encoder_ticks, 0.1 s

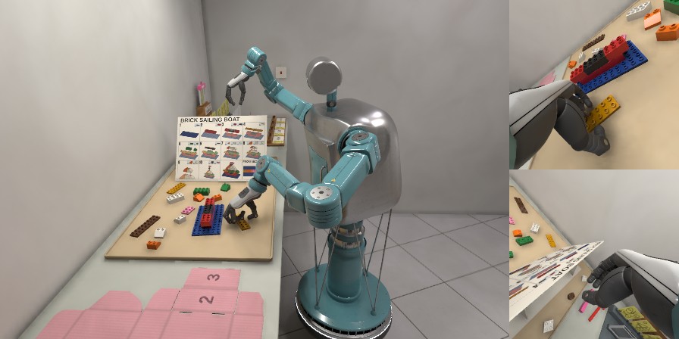R joints 131 70 -66 114 91 -110 49, 426 -349 324, -1 0 -100, 99 -14 -1, 16, tips 15 31 124, 21 63 125, 4 62 125. L joints 85 48 -81 127 42 -92 88, 499 186 10, 0 0 -100, -98 -20 0, 27, tips 16 -18 106, 16 -76 108, 6 -44 75. Torso joints 216. Base. Camera 591 1127 617, -14 -91 -40, -98 18 -5
3541,2840,1302,3340,3086,792,2611,16,15,31,124,21,63,125,4,62,125,3020,2597,1121,3498,2526,996,3046,27,16,-18,106,16,-76,108,6,-44,75,216,0,0,2048

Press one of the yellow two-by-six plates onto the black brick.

3541,2840,1301,3340,3085,792,2610,17,15,31,124,21,63,125,4,63,125,3008,2597,1115,3494,2510,1005,3049,27,16,-18,106,16,-76,108,6,-44,75,216,0,0,2048
